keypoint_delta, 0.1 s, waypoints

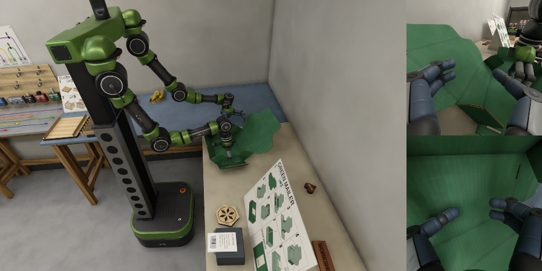R 53 972 1035, 1 87 49, -17 -48 86, 48, tips 0 -33 129, 12 32 131, -12 32 131. L 135 860 1156, 48 7 -88, -88 7 -47, 64, tips 0 41 140, 12 -40 141, -12 -40 141. Base. Camera 992, -6 63 77, 100 10 0

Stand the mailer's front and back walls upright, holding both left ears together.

R500511497500507493494489517t500479505i500500500m500500500 L488513502511484503500506504t500500500i500500500m500500500 B500501500
